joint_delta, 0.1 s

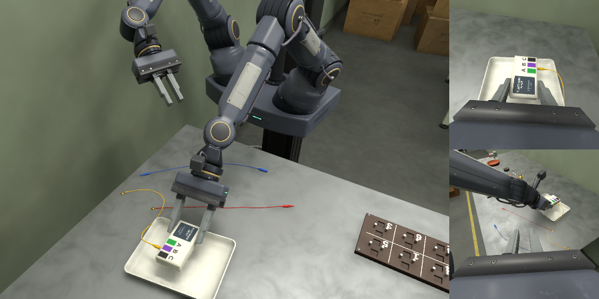R joints -20 32 -6 87 45 47 91, 547 46 212, 22 79 -57, 96 -27 0, 20. L joints -18 54 -32 76 124 -9 68, 739 259 59, 74 21 -64, 26 -96 -1, 55. Torso joints 418. Camera 1020 590 657, -59 -48 -65, -63 78 1

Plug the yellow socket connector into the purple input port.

L499500499500500501501490
